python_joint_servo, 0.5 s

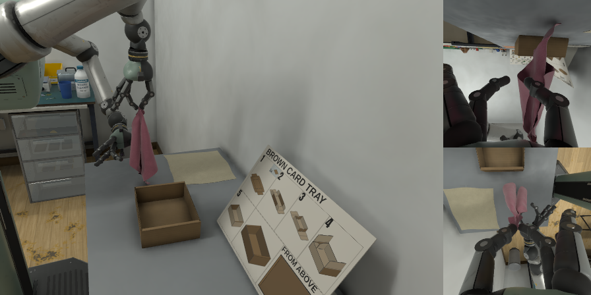R joints 120 18 -105 121 -70 23 15, 397 -31 313, -3 1 -100, -100 3 3, 1, tips 0 -9 146, 23 83 143, 0 9 149, -23 78 145. L joints 57 51 -117 108 11 26 -50, 347 -3 106, -1 -98 -21, 100 -2 4, 24, tips 0 21 145, 23 -102 129, 0 -20 147, -23 -103 129. Torso joints 795. Base. Camera 228 -1029 670, 39 80 -45, 91 -40 8
right.servo_j([2.102, 0.310, -1.833, 2.108, -1.214, 0.409, 0.264])
right.gripper.move(0.001)
right.move_thumb(0.000, -0.009, 0.146)
right.move_index(0.023, 0.083, 0.143)
right.move_middle(0.000, 0.009, 0.149)
right.move_ring(-0.023, 0.078, 0.145)
left.servo_j([0.993, 0.887, -2.049, 1.885, 0.184, 0.454, -0.881])
left.gripper.move(0.024)
left.move_thumb(0.000, 0.021, 0.145)
left.move_index(0.023, -0.102, 0.129)
left.move_middle(0.000, -0.020, 0.147)
left.move_ring(-0.023, -0.103, 0.129)
torso.move(0.795)
base.move(0.000, 0.000, 0.000)

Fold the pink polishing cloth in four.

right.gripper.move(0.000)
right.move_thumb(0.000, 0.002, 0.141)
right.move_index(0.023, 0.089, 0.140)
right.move_middle(0.000, -0.008, 0.141)
left.servo_j([0.967, 0.824, -2.023, 1.870, 0.194, 0.400, -0.873])
left.move_thumb(0.000, 0.022, 0.144)
left.move_index(0.023, -0.103, 0.129)
left.move_middle(0.000, -0.021, 0.146)
